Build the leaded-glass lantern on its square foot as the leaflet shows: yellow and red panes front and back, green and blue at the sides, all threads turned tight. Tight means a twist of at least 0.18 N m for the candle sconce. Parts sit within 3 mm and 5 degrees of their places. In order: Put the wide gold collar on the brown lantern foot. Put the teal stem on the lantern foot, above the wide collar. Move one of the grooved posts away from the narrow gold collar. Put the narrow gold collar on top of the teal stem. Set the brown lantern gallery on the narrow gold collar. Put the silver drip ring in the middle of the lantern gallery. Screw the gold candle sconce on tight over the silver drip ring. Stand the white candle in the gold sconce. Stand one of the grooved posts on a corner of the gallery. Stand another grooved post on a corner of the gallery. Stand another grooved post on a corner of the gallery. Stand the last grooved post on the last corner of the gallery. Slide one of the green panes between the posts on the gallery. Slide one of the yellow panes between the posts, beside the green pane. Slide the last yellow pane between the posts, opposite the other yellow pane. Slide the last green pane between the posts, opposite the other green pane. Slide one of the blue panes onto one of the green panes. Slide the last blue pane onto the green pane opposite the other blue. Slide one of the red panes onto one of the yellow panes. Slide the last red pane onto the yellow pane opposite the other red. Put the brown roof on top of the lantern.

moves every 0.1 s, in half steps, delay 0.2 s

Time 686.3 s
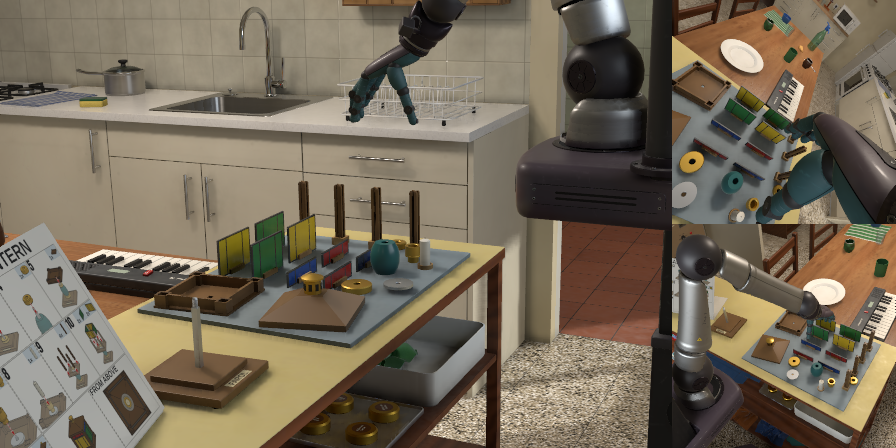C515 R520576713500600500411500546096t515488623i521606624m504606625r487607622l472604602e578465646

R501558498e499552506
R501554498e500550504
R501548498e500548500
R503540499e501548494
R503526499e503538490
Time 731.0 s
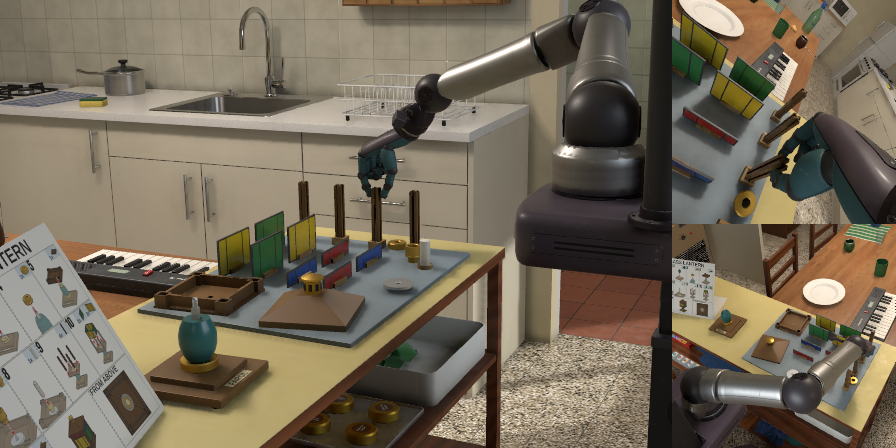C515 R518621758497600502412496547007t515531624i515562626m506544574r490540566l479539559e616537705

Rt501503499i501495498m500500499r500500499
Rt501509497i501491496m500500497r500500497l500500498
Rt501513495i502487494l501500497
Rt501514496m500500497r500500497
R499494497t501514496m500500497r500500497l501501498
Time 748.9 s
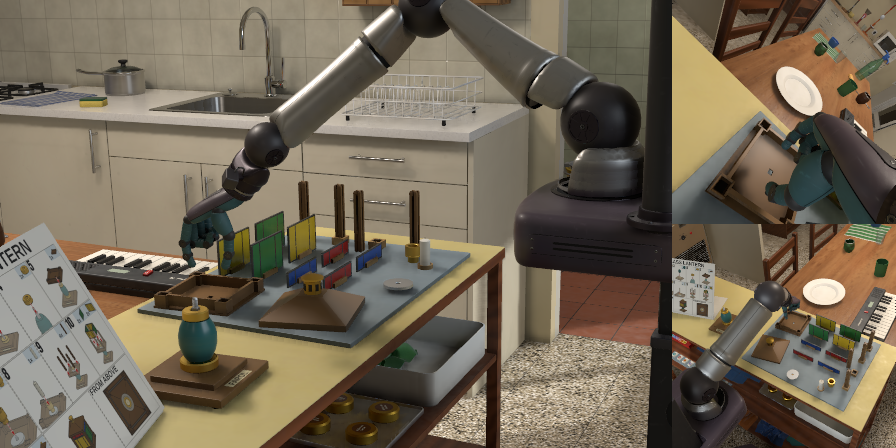C515 R440633680500600500405500531031t515515624i515579626m507543574r490540566l478539560e537525675

Re497504498
hold
hold
hold
hold
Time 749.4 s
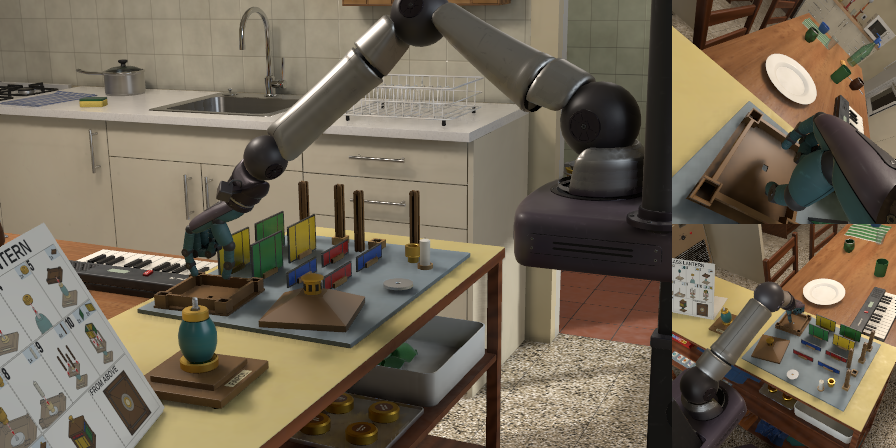C515 R440638684500600500408500538031t515515624i515579626m507543574r490540566l478539560e535528674

hold
R504498497
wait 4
Rt500494501i500508499m499501505r500500501
Rt499477499i501525495m498512524r499501515l501499504
Rt499462492i504540488m497546540r497524542l499507529
Rt500457483i505537486m498577530r496565545l495541545
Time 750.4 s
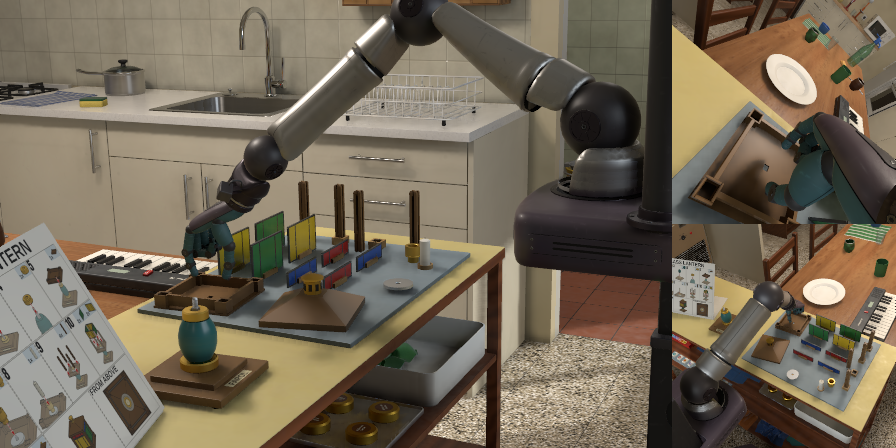C515 R440637684500600500407500538033t515514624i515580625m506543575r490540566l478539560e535528674

Rt499471485i505524489m499575509r498582524l489578525
Rt500485489i503514491r500562501l489576498
Rt501494494l496547479
Rt501497497r501514493l502513489
R503502499t501503503i500496504m500496504r500503499
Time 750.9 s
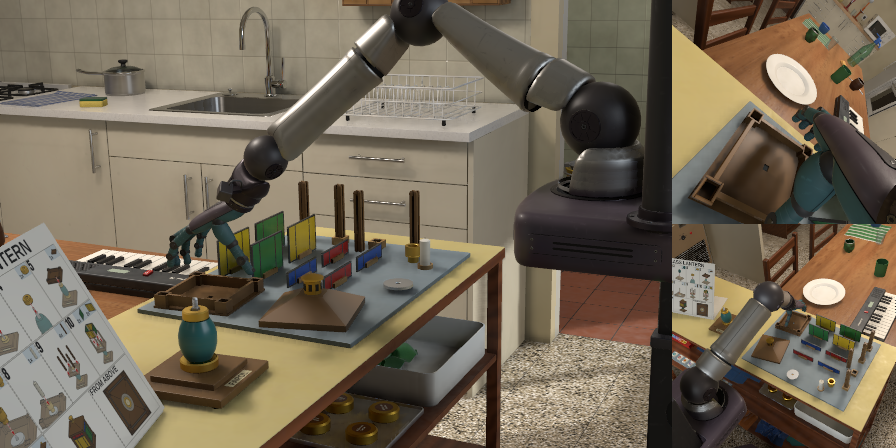C515 R440638684500600500407500538096t514467610i521626610m504626611r487617612l469608599e535528674

R501520498t500503502i500499501m500499500
R502540497501500498500t500506504i500498502m500498501
R502550497t500501501i500499501m500499501r500499501e476530489
R503548499t500503502i500497502m500498502e478530490
R502530501t500499500m500498502e485520494
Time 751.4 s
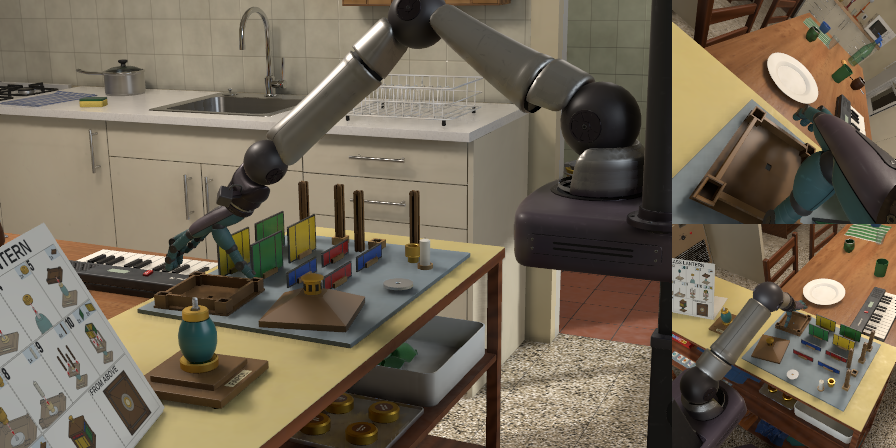C515 R440641684500600500408500538096t515467610i521627609m504628610r487626608l471619591e533530673

Rt500501501i500498501m500499500e492512498
Rt500499500i500501500
Ri500500501m500499501
R503498499
Rt500503503i500494505m500496504r500496504l501495505
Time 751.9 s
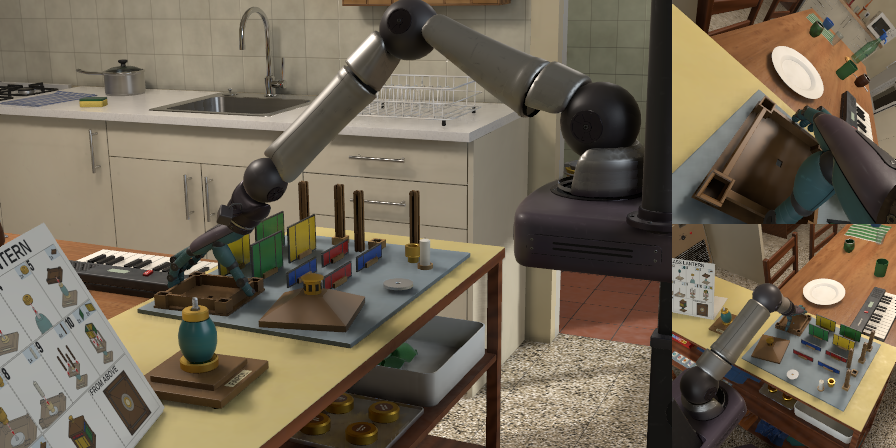C515 R440647684501600500407501538096t515469612i521626611m504626612r487626609l471619591e530533672

Rt500505504i500493505m500495504
Rt500505503i500493505m500495504r500495504l500495505
Ri500497502m500495504r500494504l500495504
Ri500498501m500495504r500494504l500495504
Rt500502501m500495504r500495504l500496503
Rt500503502i500499500m500494503r500499500l500496503
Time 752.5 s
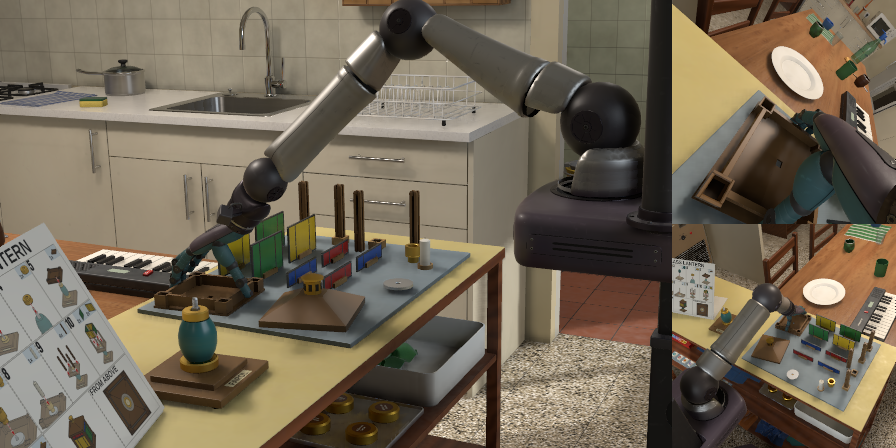C515 R440647684500600500407500538096t515474615i521620616m504620617r487620613l472612596e530533672

Rt500504503m500499500r500501499l500493505
Rt500507503i500495502m500496500r500497501l500500499
Rt500519506i500488505m500492501r500497501l500502498
Rt501532508i499480507m500487503r500495502
Rt502535508i499479507m500486503r500495502l500502499
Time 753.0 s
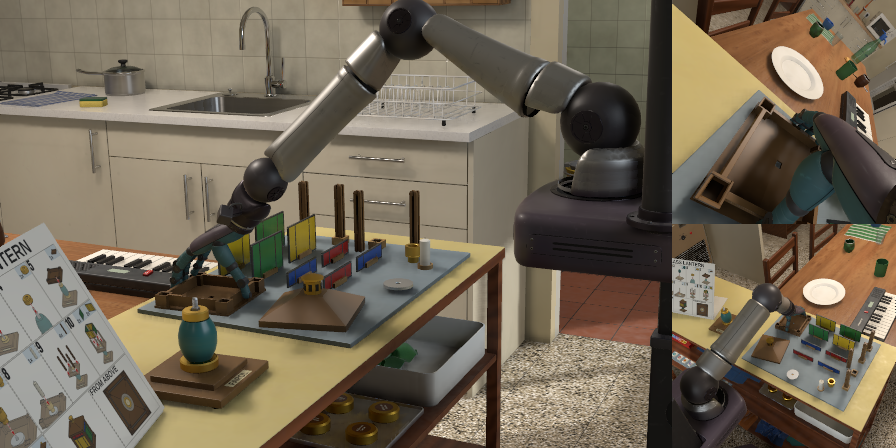C515 R440647683501600500407500538096t515477617i521619616m504617620r487617615l472604602e530533672

Rt502536507i499479507m500484504l500499501
hold
Rt501536507
Rt500535507
R503500499500502500500
hold
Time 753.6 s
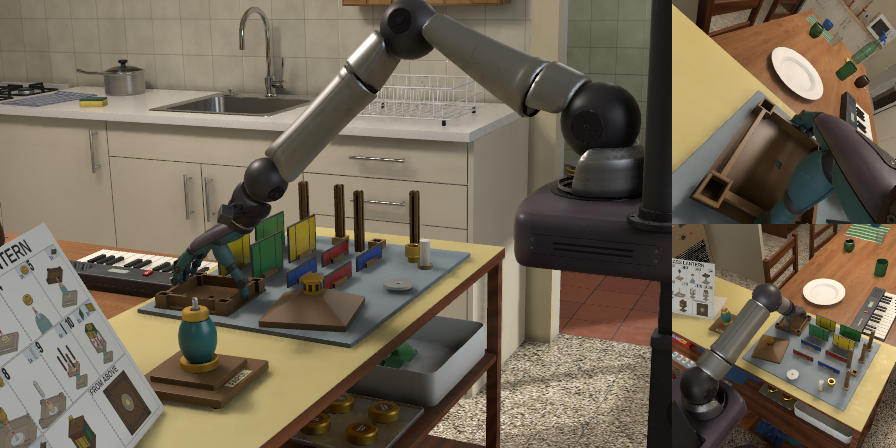C515 R440647684500600500407500538096t516479618i521616618m503615621r487616616l472607600e530533671

hold
hold
R504482493
R504460484e513476501
R503434461e516454488
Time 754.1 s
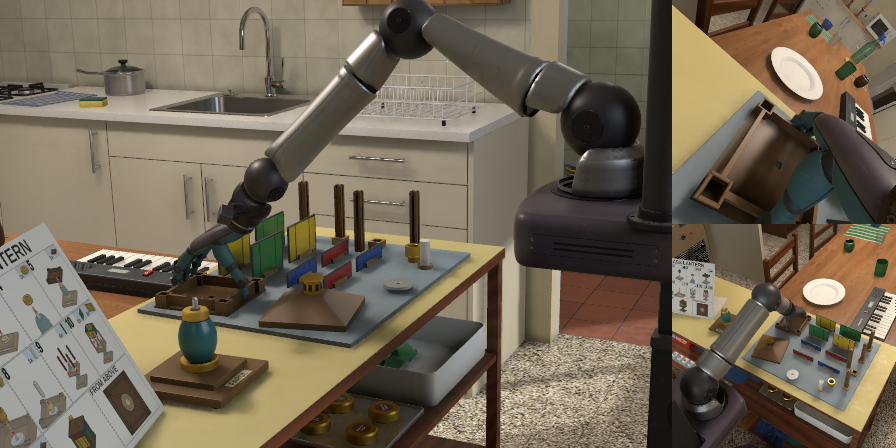C515 R440647683500600500408500538096t515479618i521616618m503615621r487616616l472607600e530533671

R505420437e517440473
R507418413t498534507i500479507m501485503r501495502e511434456
R508424399e509438446
R508432390500498500500e507444442
R509440388e506452444
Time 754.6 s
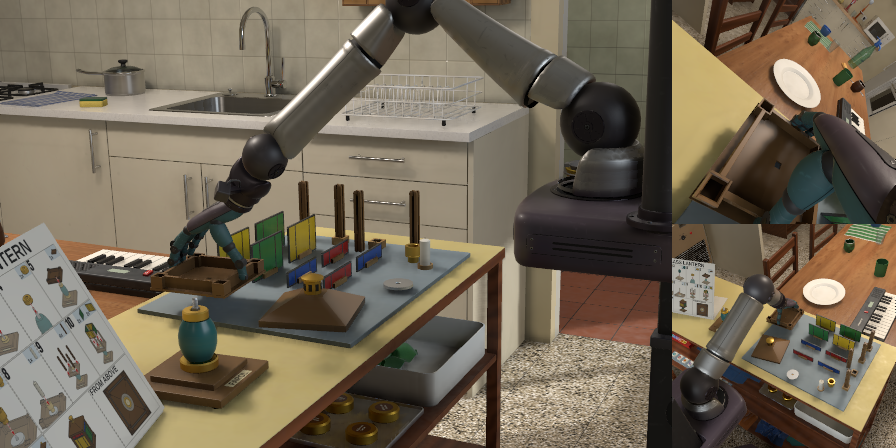C515 R441633671500600500408500539096t516479618i521616618m503615621r487615616l472607600e533523666

R510446387e503458445
R509450384e503464445
R510454382e502470446
R510458382e502476446
R510460382e500480447
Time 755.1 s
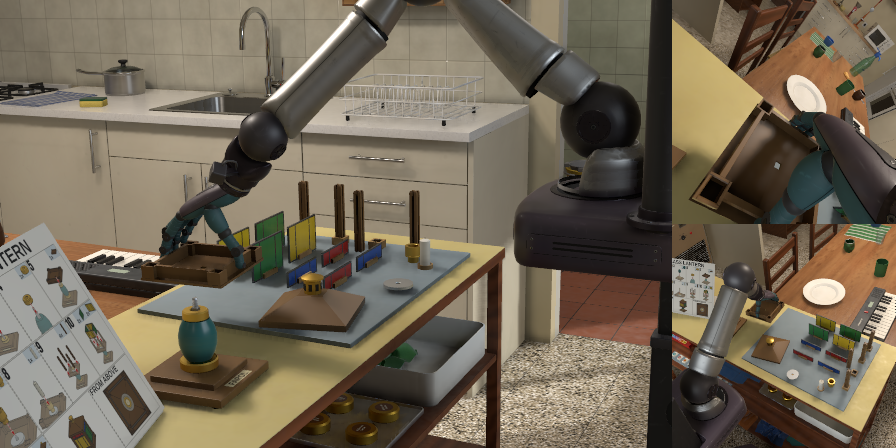C515 R442621646500600500407500538096t516479618i521615618m504614621r488615617l472607600e534511653

R510464380e497486448
R510466380e495490447
R510470380500498500500e492494448
R510476380e489500446
R509484384e486506447
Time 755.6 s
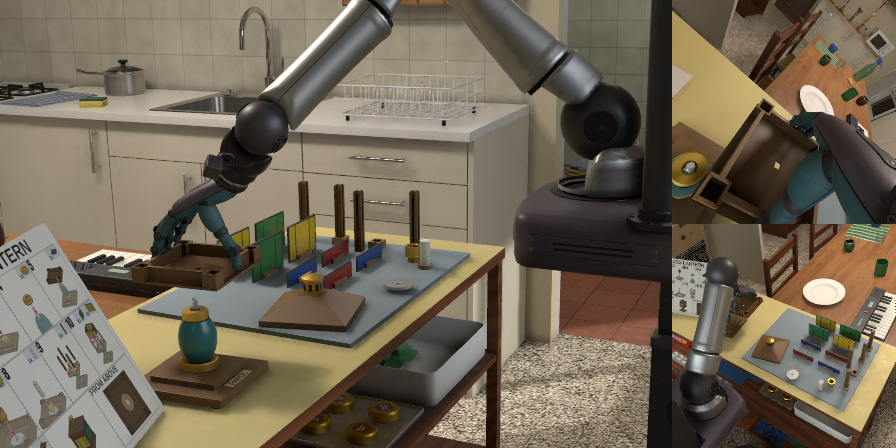C515 R444614619500600500407500538096t515479618i521615618m504614621r488615617l472607600e534506641

R509498405e482512454
R507510429i500481506r500495502e482516463
R506510460e487514479
hold
hold
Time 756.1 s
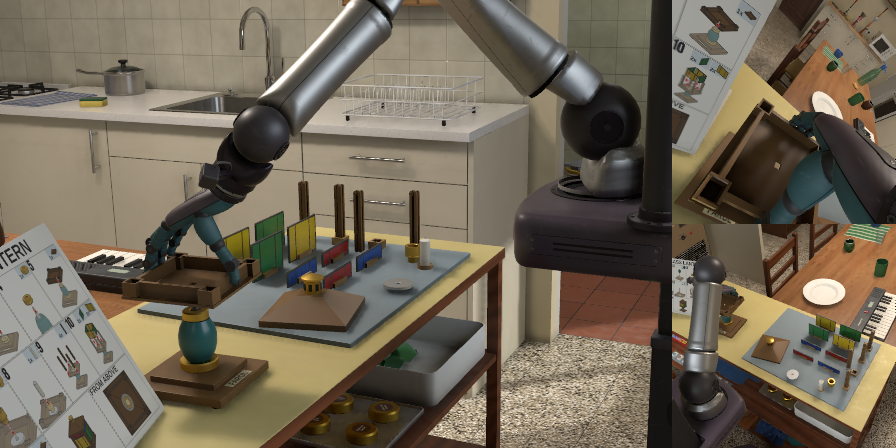C515 R446613597500600500407500537096t516478618i521615618m504614621r488615617l472607600e532507630

hold
hold
hold
R503502502498498503500
R503508502495498504500
R505512503495498504500
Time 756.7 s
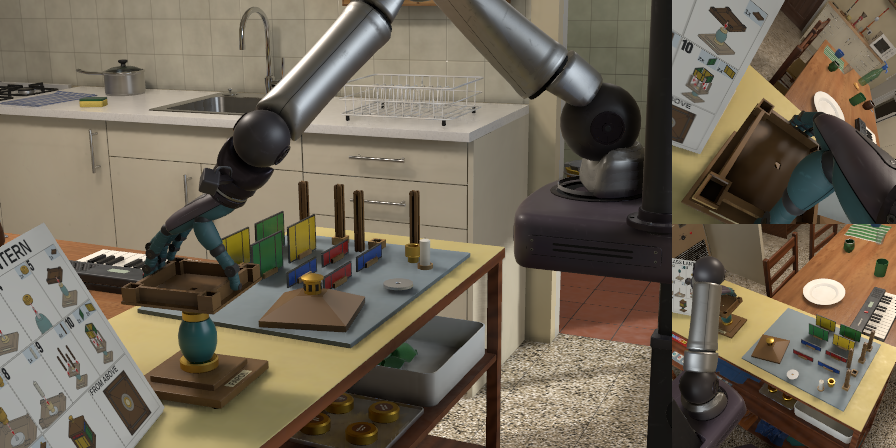C515 R446614596500600500407500537096t516479618i521615618m504614621r488615617l472607600e531508628

R503512502
R503514502
R503516499t498533507i499480506m501484503
R502520501
R503518499
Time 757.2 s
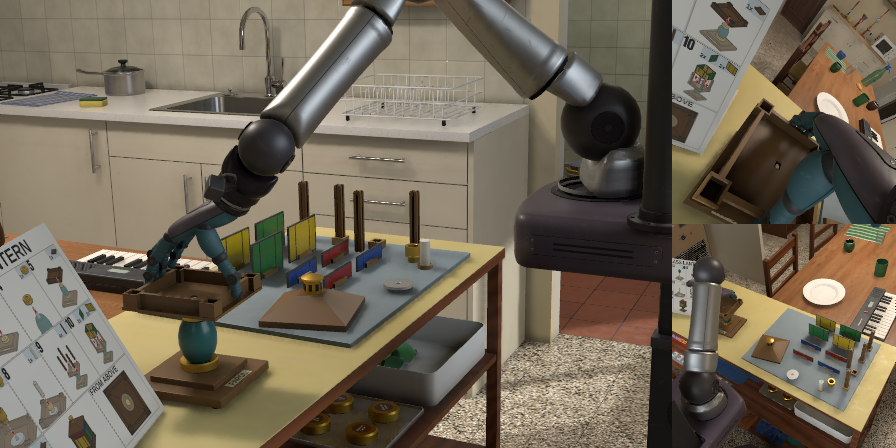C515 R446617596498600498407499536096t516479618i521616618m504615621r488615617l472607600e531509628

R503510502
R503504502
hold
hold
R502500501t500517506i500491504m501492502r500497501
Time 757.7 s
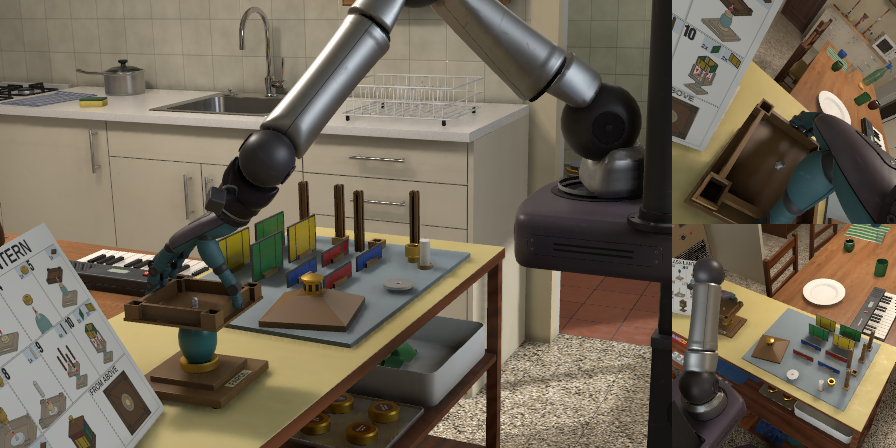C515 R446621596498600498407499536096t515478618i521615618m504614621r488615617l472607600e529510627

Rt500501500i500500501m500500501r500500501
R502498501t497498499i500502499m500502499r500502498l500502498
Rt504497498i500504497m500504497r500504497l500504497
Rt502492494i500509492m500509492r500508493l500511492
R503494502t500492493i500509492m500509492r500508494l499512490
R505472503t496495495i500504497m500506495
R510448510500496500500t498500499
R529440539500486500500i500498502
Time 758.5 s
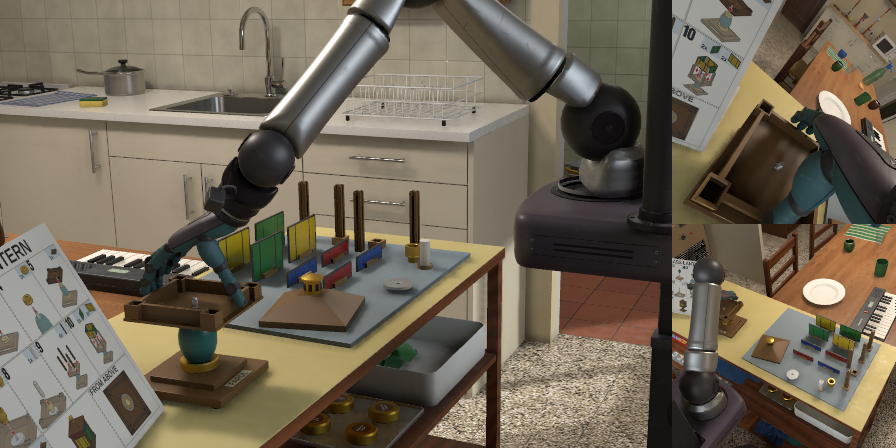C515 R446620596498600498407499536096t517469612i521625612m504623615r487623611l472617593e529510627

R550450571500474500500t501501502
R562470594500464500500e567448574
R568486597500458500500
R566500591501456498500
R563506585501454498500
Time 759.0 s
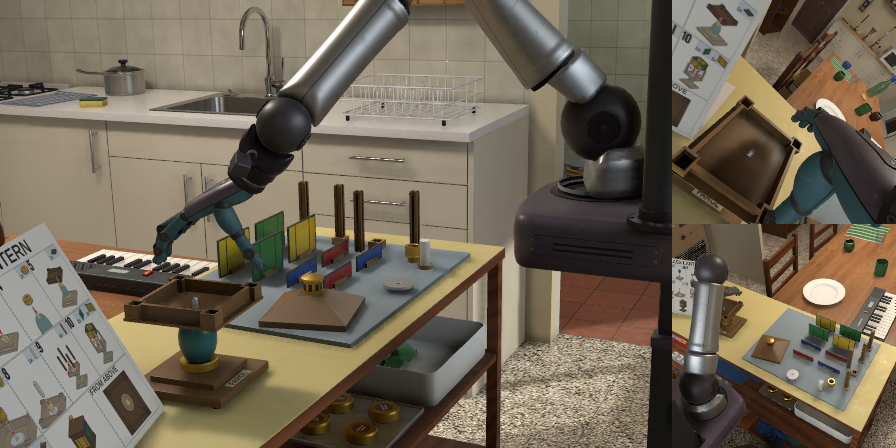C515 R452611606498600498403498523096t515469612i521624612m504625613r487625609l471620589e539501636

R561510580500454500500
R559514579500456500500
R560516574500456500500
R558518573500456500500
R559516571500456500500
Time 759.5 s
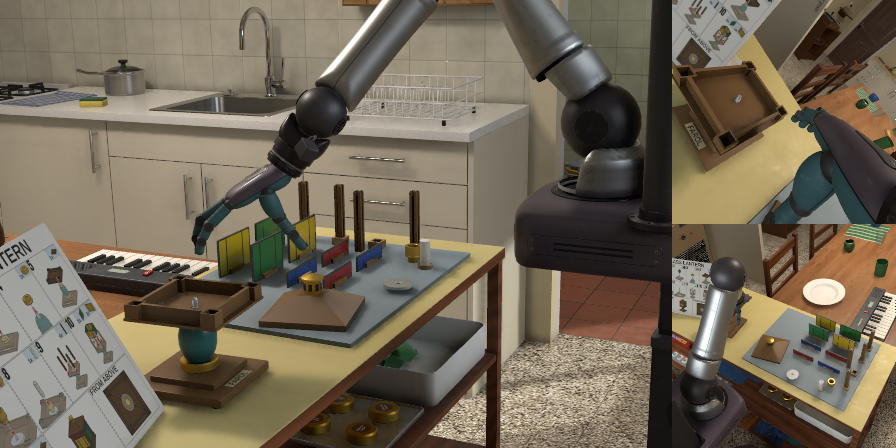C515 R466612625499600498401499489096t515469612i521624612m504625613r487625609l471620589e551497653

R557516570500456500500
R558516569500456500500
R558516569500454500500
R558518569500454500500m500499500e595644605
R559520567500454500500e591632580
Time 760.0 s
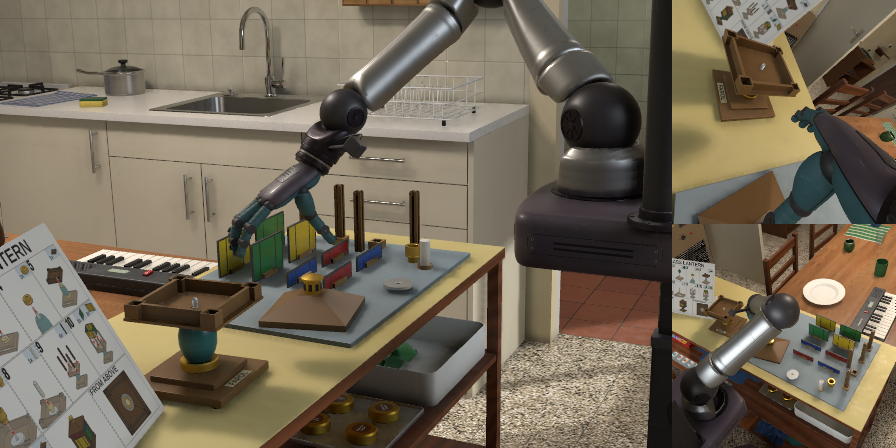C515 R478616641500600499410500457096t515469612i521624612m504625613r487625609l471620589e568518692

R560522565500454500500e583618557
R562524566500454500500e574600539
R564526565500454500500e563590526
R565528568500456500500e559572517
R569530570502456501500e556562510
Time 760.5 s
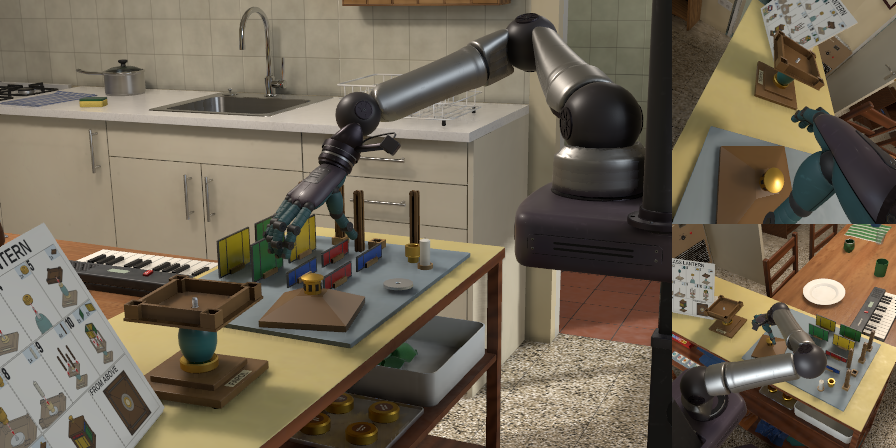C515 R491621656500600499430499428096t515469612i521624612m504624613r487625609l471620589e587546710

R572532572503456499500e547554506
R576536574503454499500
R579540576501456498500
R584546579501458498500
R584548579501462498500e540530497
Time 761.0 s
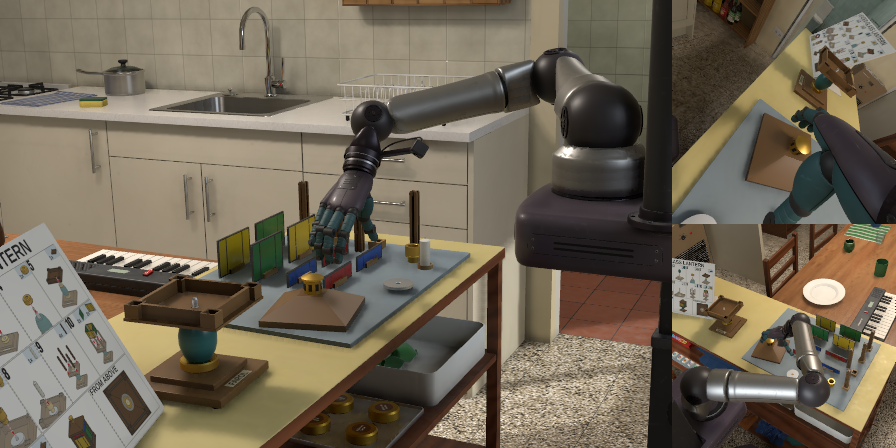C515 R506628672500600499459499409096t515469612i521624612m504624613r487625609l471620589e600560712

R572550565503470499500
R553548548503478499500
R531532526
R514516512
hold
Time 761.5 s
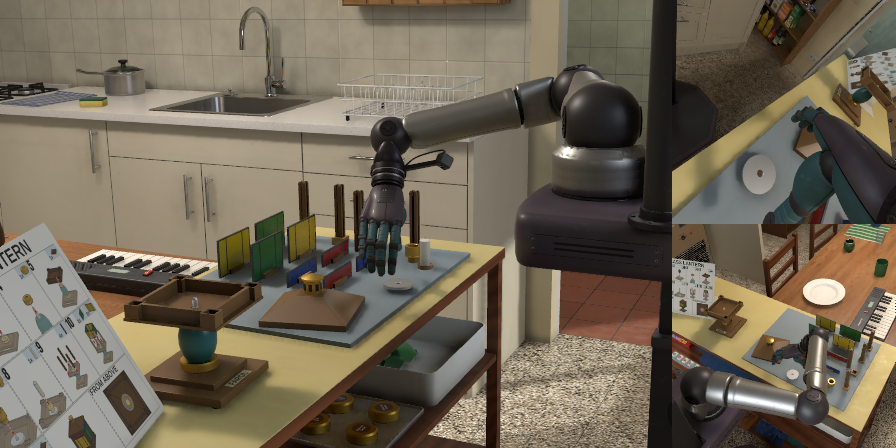C515 R523638688500600499484499401096t515469612i521624612m504624613r487625609l471620589e609567712

hold
R501498498500500500500
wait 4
R500500496
hold
hold
hold
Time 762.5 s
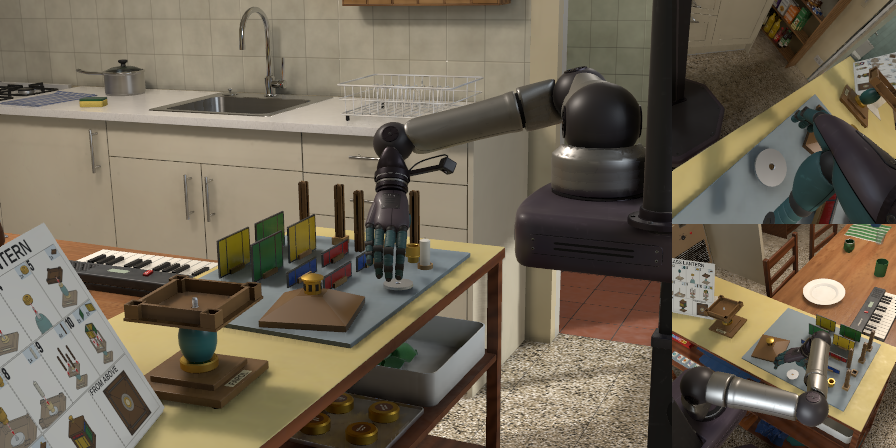C515 R524640690500600500486500401096t515469612i521624612m504624613r487625609l471620589e609568711

hold
Rt500502501i499497502m500493502r500498501
Rt500507505i497492507m500464504r499480506l500492507
Rt501513508i495486509m501432485r500436497l503461517
Rt501515509i495484509m502433466r502423472l507428501
Rt500513506m502457460r503441455l508429468
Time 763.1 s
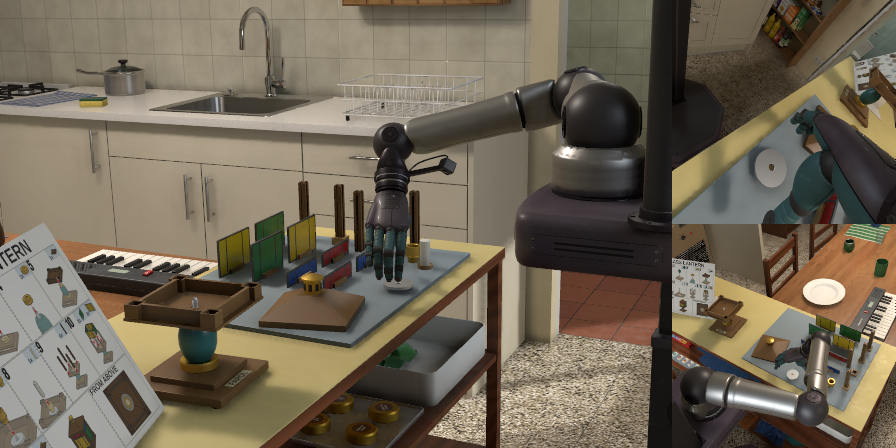C515 R524640690500600500487500401096t515473615i519620616m504601617r487612614l471616593e609568712

Rl505458457
Rt499503501m501496490r501495480
Rm500499496
R501500498t500508502i500496502m500500498r500500495l500501495
R499510497t500515502i500488502r500500498
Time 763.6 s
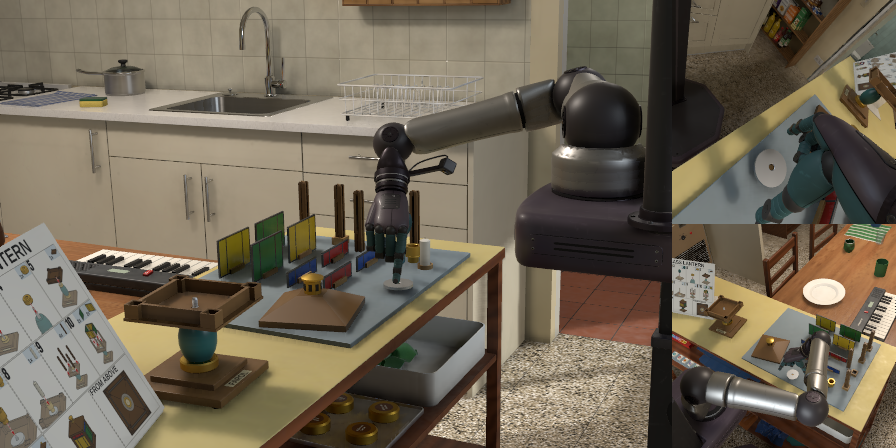C515 R524640690500600500486500401072t515488623i515606624m506544576r490540569l479538563e609568712

R499522497t500514501i500489501
R499530497t500504500i500490500
R501530498t500502499e496518500
R501520498t500510500i500496500m500500499r500500499e496514500
Rt500502500i499500500m500499500r501500500e498512499
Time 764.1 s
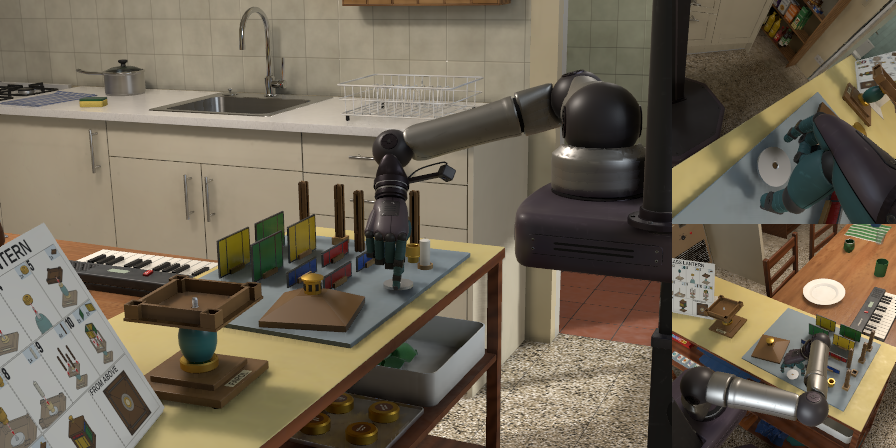C515 R524644690500600499486499401052t515501625i515591626m506544575r490540566l478539560e609569712

Ri500501500m500499500r501500500
Rr500500501
Rr499500500
Rt500504500i500497500m500501500
Ri500496500
hold
Rt500504500i500496500
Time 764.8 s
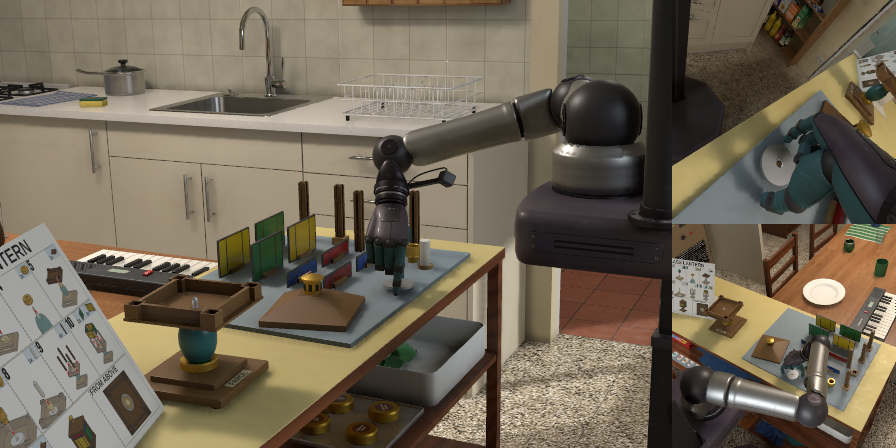C515 R524646690500600500487500401048t515504625i515590626m506543574r490540566l478539559e608572711

Rt500504500i500496500
Ri500496500
Rt500503500i500496500
Rt500503500i500496500
Rt500503500i500496500
Rt500503500i500495500
